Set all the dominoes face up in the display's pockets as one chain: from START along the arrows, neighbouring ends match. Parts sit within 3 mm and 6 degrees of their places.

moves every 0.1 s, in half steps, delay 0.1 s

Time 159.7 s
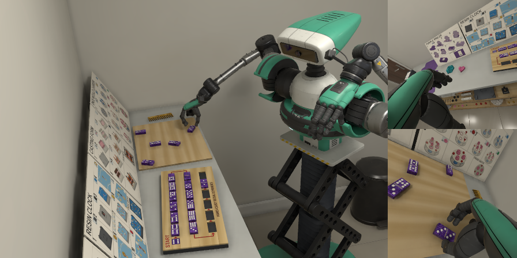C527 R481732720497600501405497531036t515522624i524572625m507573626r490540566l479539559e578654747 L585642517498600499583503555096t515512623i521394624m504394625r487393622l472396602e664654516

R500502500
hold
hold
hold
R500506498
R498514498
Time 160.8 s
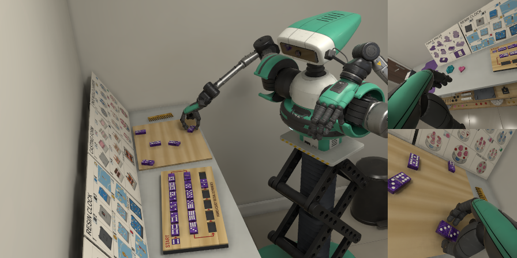C527 R481737720497600501405497532036t515522624i524572625m507573626r490540566l479539559e575655747 L585641517498600499583503555096t515512623i521394624m504394625r487393622l472396602e664654516

hold
hold
Rt500505501i500494500m500494500
Rt500509501
Rt500504500m500494500
Rt500506500i499494500m500494500
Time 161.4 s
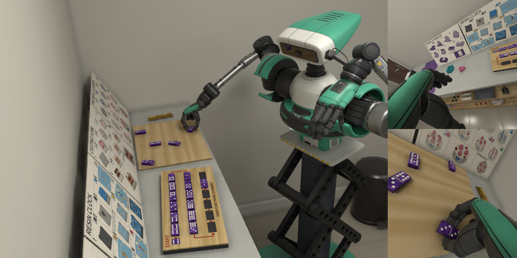C527 R481738720497600501405497532025t515527625i524567626m507567626r490540566l479539559e575656747 L585641517498600499583503555096t515512623i521394624m504394625r487393622l472396602e664654516

Rt500508498i499495499m500496499r500500499
Rt502519494i499491497m499492496r500500497l500500498
Rt503526490i498489496m499490495
Rt502522493i499490497m499491496r500500497l501500497
R500490500t502521493i498489497m500489496r500500497l501501497
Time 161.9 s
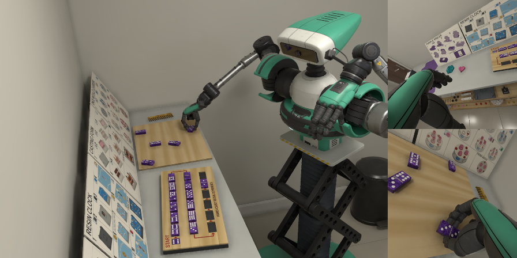C527 R481738720497600501405497532020t515530624i524565625m506565625r490540563l479539558e575656747 L585641517498600499583503555096t515512623i521394624m504394625r487393622l472396602e664654516

R500474500t502521493i499488497
R496464492r500500497l500500498e508496498
R491464476t502520493i499489497m499490496r500501497l500500498e496502500
R482468453498498500500t502519494i498490497l500500498e476508501
R471470431500496500500m499491497r500501497l500501498e452510502
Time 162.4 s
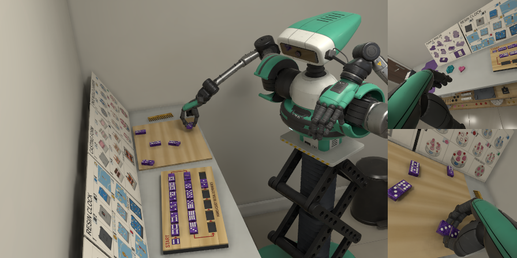C527 R480731717497600501405497532020t515529624i524565625m507565625r490541559l479540554e576655747 L585641517498600499583503555096t515512623i521394624m504394625r487393622l472396602e663655515

R466478408500494498500t501518495i498491497l500501498e426516498
R461488388500492500500t501517495r500501498e402522491
R462496376500492500500l500501499e391524485
R466500372500492500500m500492497r500501499l500501499
R470500372500492500500r500501499
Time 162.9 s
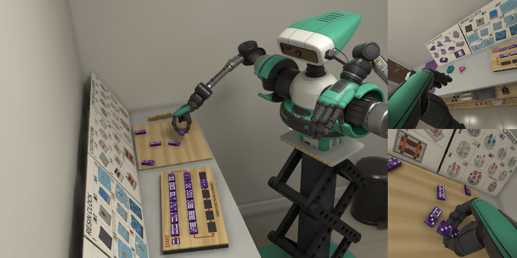C527 R471728690497600500404497526021t515529624i523565625m506565625r490542557l478541551e556659746 L585641517498600499583503555096t515512623i521394624m504394625r487393622l472396602e663654515

R474498371500492502500
R478498371500492502500
R484500369498490502500
R490500369498490502500
R494500370498492502500
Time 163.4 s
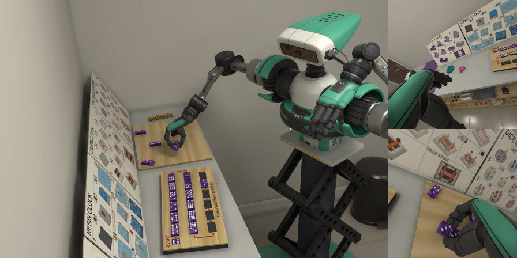C527 R465728657497600499402497519021t515529624i523565625m507565625r490542556l478542551e528665732 L585641517498600499583503555096t515512623i521394624m504394625r487393622l472396602e663655515

R498498370500492502500e419514404
R504498368498492502500
R508496368498490502500
R514500369498490502500
R520500371498492504500
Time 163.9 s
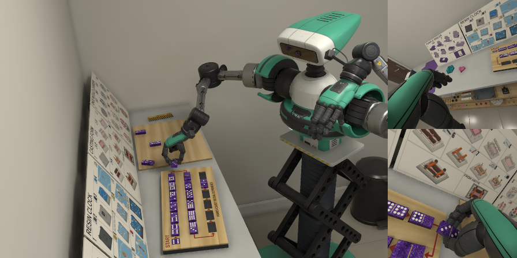C527 R466728623496600498401496512021t515529624i523565625m507565625r490542556l478542551e508669708 L585642517498600499583503555096t515512623i521394624m504394625r487393622l472396602e663654515

R526498373496492504500e467506388
R530498373496490502500
R532498373496490502500
R540500374496492502500
R544498376496492504500e505508388
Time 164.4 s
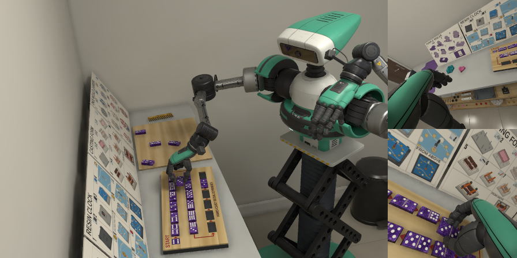C527 R473728590495600495400495504021t515529624i523565625m507565625r490542556l478542551e500672679 L585641517498600499583503555096t515512623i521394624m504394625r487393622l472396602e663655515

R548498378496492504500e513502389
R552496380496492504500e521502391
R558500383496492502500e529506393
R560498383494492502500e539506398
R559502393494492504500e545506406
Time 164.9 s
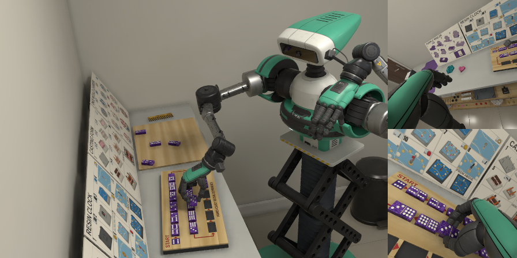C527 R486728558494599492400494497021t515529624i523565625m507565625r490542556l478542551e505674650 L585642517498600499583503555096t515512623i521394624m504394625r487393622l472396602e663655515

R557508407496492504500e546508418
R548514426496494502500e541510434
R535516444496496502500
R522516463
R515516479498498500500
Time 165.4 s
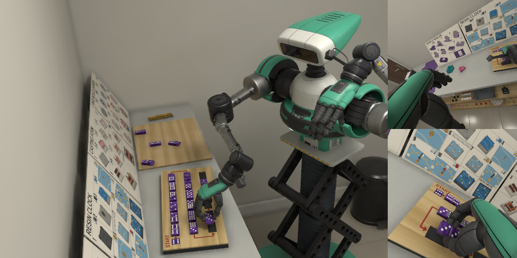C527 R498731538493599489401492493021t515529624i523565625m507565625r490542556l478542551e516676630 L585642517498600499583503555096t515512623i521394624m504394625r487393622l472396602e663655515

R508512490498498500500
R502506496
R500502500
hold
R500500502
hold
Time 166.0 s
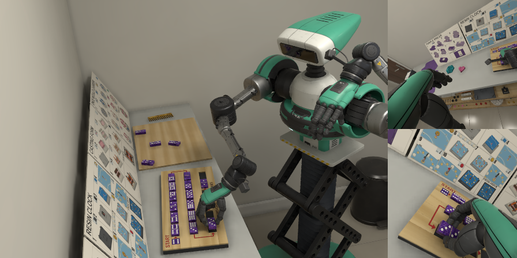C527 R500733535493599488401492492021t515529624i523565625m507565625r490542556l478542551e518678628 L585642517498600499583503555096t515512623i521394624m504394625r487393622l472396602e663655515

hold
R500502502500502498500
R500506502498502498500
R500508502i500492498m499491497
R500508502
R500506502
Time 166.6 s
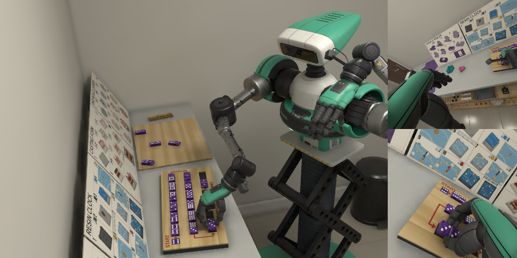C527 R500734536494599487401493493021t515529624i524565625m507565625r490542556l478542551e518678628 L585642517498600499583503555096t515512623i521394624m504394625r487393622l472396602e663655515

R502504502502500498500
R500504500506500496500
R498504496512500495500t502516495m499492497
R496502496516502495500i499493498
R498502496516500495500
